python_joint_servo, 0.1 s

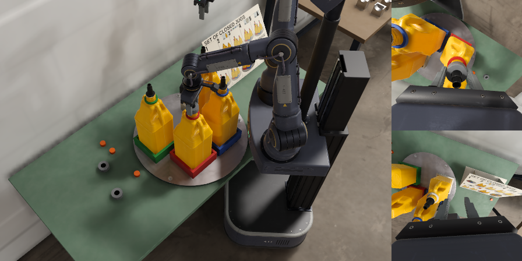R joints 35 3 30 87 -21 89 16, 387 -354 491, 0 0 -100, -36 -93 0, 37. L joints -73 41 -66 99 19 68 164, 414 68 379, 0 0 -100, 34 94 0, 48. Torso joints 573. Base. Camera 346 1067 1620, 3 -58 -81, -100 -5 0
right.servo_j([0.607, 0.054, 0.521, 1.520, -0.375, 1.546, 0.281])
right.gripper.move(0.037)
left.servo_j([-1.278, 0.721, -1.158, 1.728, 0.334, 1.179, 2.856])
left.gripper.move(0.048)
torso.move(0.573)
base.move(0.000, 0.000, 0.000)

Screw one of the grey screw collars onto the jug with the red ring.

left.servo_j([-1.280, 0.734, -1.168, 1.735, 0.350, 1.171, 2.842])
left.gripper.move(0.039)
